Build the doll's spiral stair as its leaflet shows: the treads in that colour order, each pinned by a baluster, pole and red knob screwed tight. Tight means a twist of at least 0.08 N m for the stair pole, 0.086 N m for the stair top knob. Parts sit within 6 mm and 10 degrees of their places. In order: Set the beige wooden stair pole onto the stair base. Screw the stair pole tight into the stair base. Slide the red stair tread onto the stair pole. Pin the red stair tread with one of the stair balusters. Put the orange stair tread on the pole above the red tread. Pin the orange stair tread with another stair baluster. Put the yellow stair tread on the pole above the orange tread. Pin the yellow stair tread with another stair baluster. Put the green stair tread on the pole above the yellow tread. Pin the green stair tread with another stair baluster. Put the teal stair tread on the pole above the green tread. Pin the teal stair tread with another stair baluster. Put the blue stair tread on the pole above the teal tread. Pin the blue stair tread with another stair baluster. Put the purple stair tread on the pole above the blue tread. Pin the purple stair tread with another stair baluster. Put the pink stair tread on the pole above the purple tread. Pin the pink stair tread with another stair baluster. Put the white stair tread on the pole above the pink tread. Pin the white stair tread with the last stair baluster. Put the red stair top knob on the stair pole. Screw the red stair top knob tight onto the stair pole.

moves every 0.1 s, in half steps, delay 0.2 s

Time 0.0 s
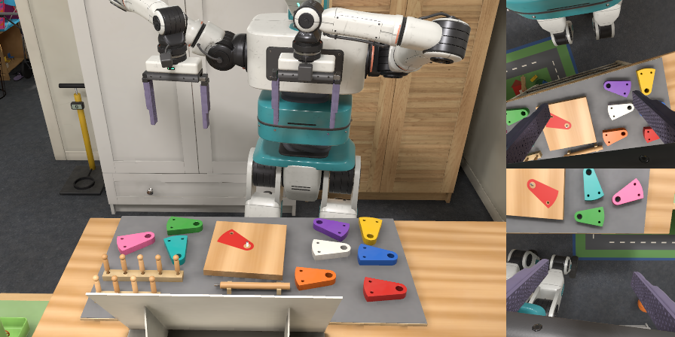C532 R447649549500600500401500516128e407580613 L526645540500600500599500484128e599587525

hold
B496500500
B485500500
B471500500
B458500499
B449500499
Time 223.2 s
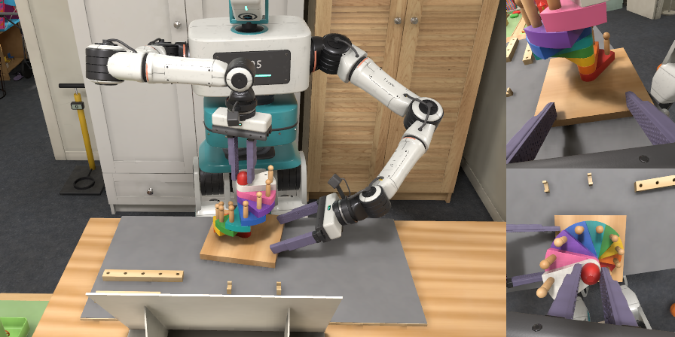C532 R488669514500600500409500542029e414598523 L508708509414549515518500598108e606649557

R501500498500618500500
R500500500498618499500e502474511
R501500498498620499500
R501500498500620500500
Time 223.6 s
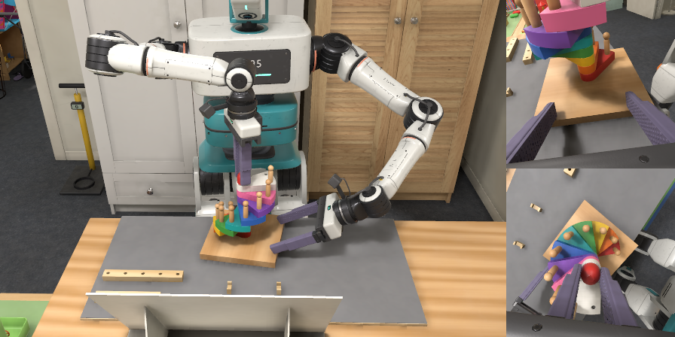C532 R488669514500600500476500597029e414593524 L508708509414549515518500598108e606649557

R501500498500618500500e506470513
R498500499498618499500
R500500500497620501500
R500500500500620500500
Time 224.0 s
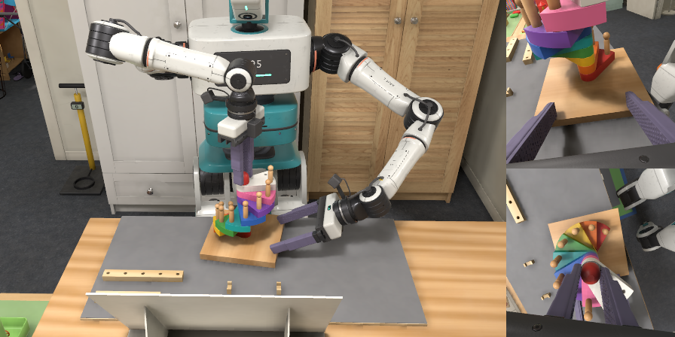C532 R488669514500600500561500580030e416587527 L508708509414549515518500598108e606649557

R501500498500618500500e512466519
R500500500500618500500
R500498500500620500500
R500498500500618500500
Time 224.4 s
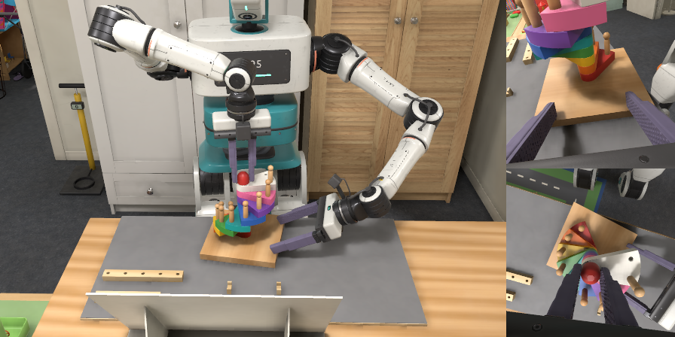C532 R488669514500600500600500502030e418581530 L508708509414549515518500598108e606649557

R500500500500620500500
R502500501500614500500
R501500498500590500500
R501500498500560500500e519478518
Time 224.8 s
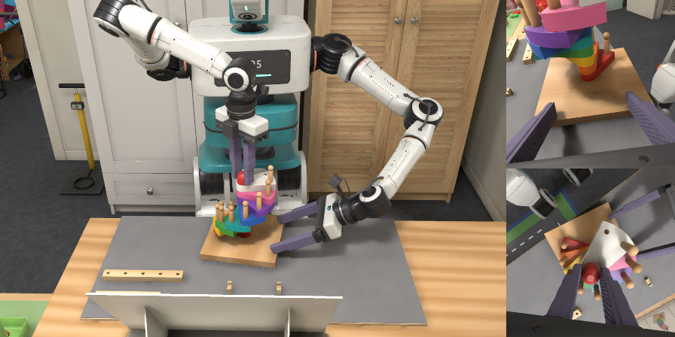C532 R488669514500600500564500423029e421574535 L508708509414549515518500598108e606649557

R501500498500530500500
hold
hold
R501498498500502500511
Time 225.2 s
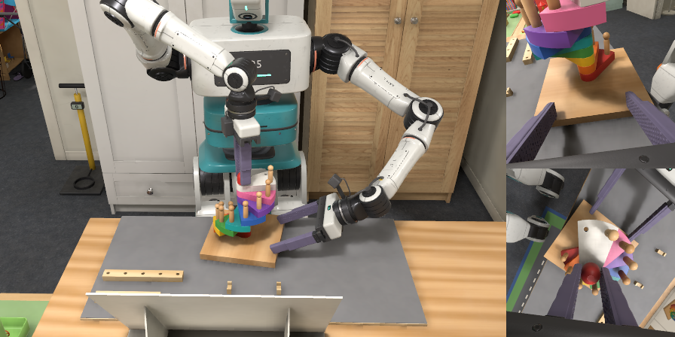C532 R488669514500600500532500405029e425569538 L508708509414549515518500598108e606649557

hold
hold
hold
hold
hold
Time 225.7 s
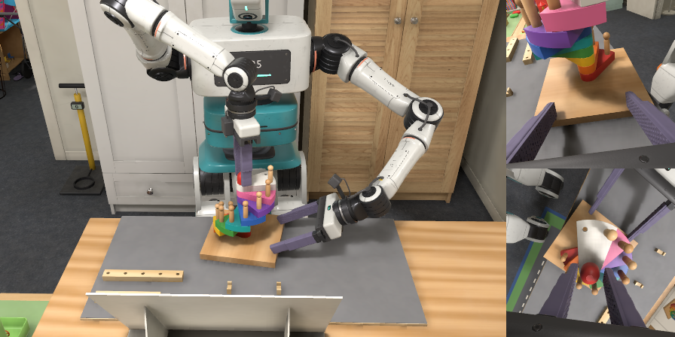C532 R488669514500600500532500405040e425569538 L508708509414549515518500598108e606649557

R500502500500496500500
R500502500500468500500
R500502500500436500500
R497502501500410500500
R497500501500392500500
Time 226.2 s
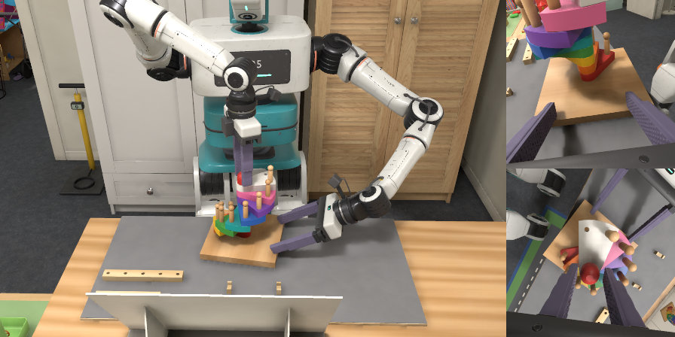C532 R489669514500600500541500409040e424570538 L508708509414549515518500598108e606649557

R500500500500386500500
R501502498500384500500
R500502500500382500500
R498500499500384500500e491528484
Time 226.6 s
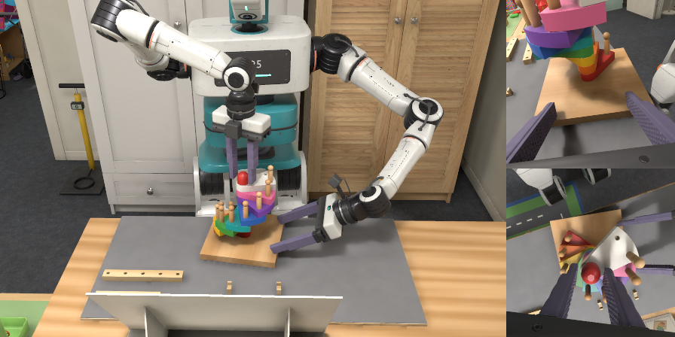C532 R488669514500600500593500464040e419577533 L508708509414549515518500598108e606649557

R498500499500384500500
R501500498500388500500
R500500500500412500500
R500500500500442500460
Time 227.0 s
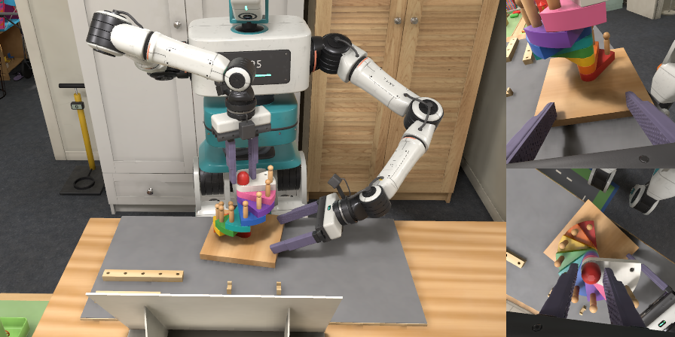C532 R488668514500600500587500550040e416584529 L508708509414549515518500598108e606649557

R500500500500472500500
hold
hold
hold
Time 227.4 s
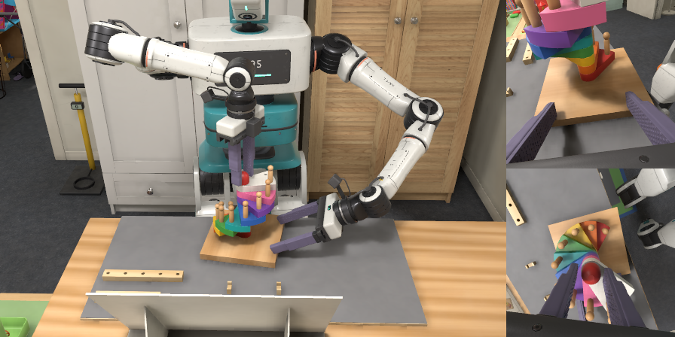C532 R488668514500600500554500584040e415588527 L508708509414549515518500598108e606649557

hold
R501502498500508500500
R501502498500542500500e508484507
R501502498500582500500
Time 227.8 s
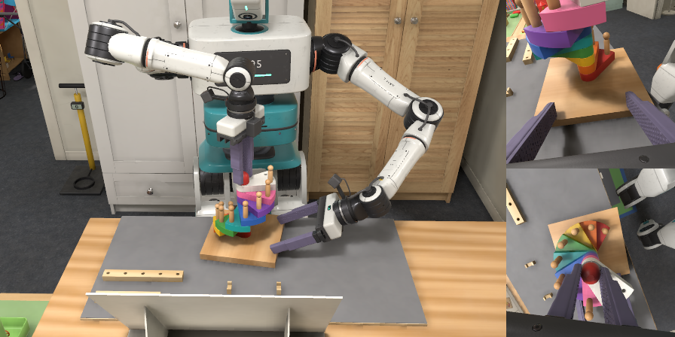C532 R488668514500600500554500584029e415588527 L508708509414549515518500598108e606649557

R498500499499600502500
R500500500500602500500
R501500498500602500500
R500500500500602500500e515468518
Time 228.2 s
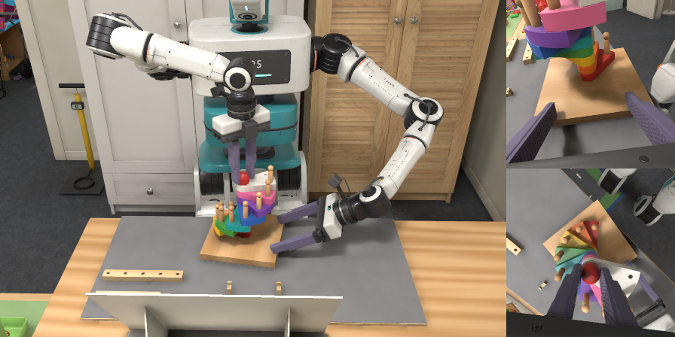C532 R488669514500600500588500548030e417584529 L508708509414549515518500598108e606649557

R500500500500602500500
R500500500500598500500
R501500498500588500500
R501500498499576502500
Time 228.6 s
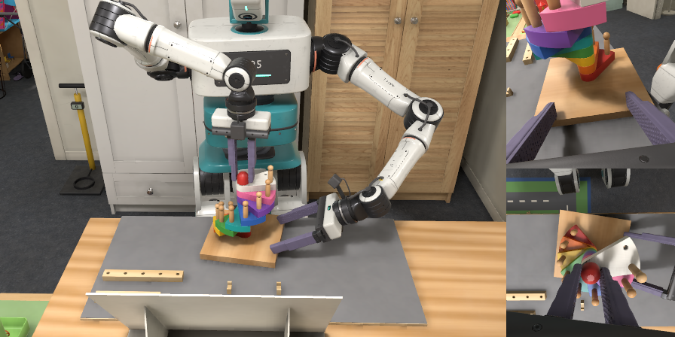C532 R488669514500600500597500474029e419578532 L508708509414549515518500598108e606649557

R502500501500572500500
R503498499500568500500
R501498498500552500500
R501498498500538500500
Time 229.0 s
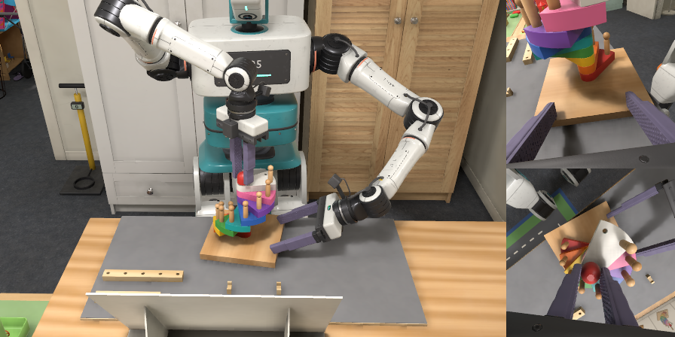C532 R488669514500600500564500423029e422573536 L508708509414549515518500598108e606649557

R501500498500530500500
R501500498500528500500
R501500498500528500500
R501500498500528500500
